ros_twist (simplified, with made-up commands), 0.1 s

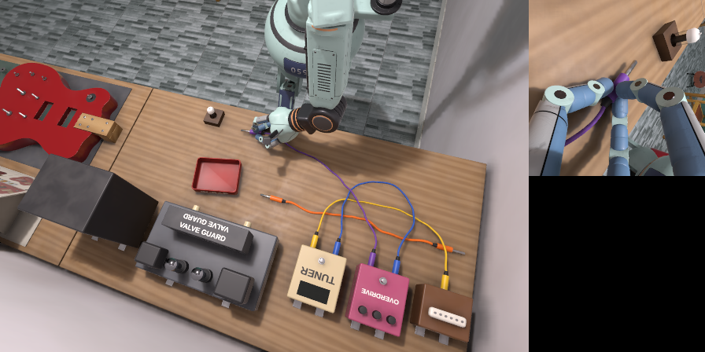R 345 -86 27, -4 -76 -65, -89 -28 37, 7, tips 0 -13 147, 7 4 143, -10 10 147. Base. Camera 756 121 811, -33 -19 -93, -23 97 -12

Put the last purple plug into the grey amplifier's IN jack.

twist: {linear: {x: 0.039, y: 0.024, z: 0.138}, angular: {x: 0.01, y: 0.00, z: 0.47}}
gripper: {position: 0.000}
thumb: {thumb_x: 0.000, thumb_y: -0.016, thumb_z: 0.006}
index: {index_x: 0.018, index_y: 0.006, index_z: 0.007}
middle: {middle_x: -0.015, middle_y: 0.004, middle_z: 0.004}
cmd_vel: {linear: {x: 0.000, y: 0.000}, angular: {z: 0.00}}
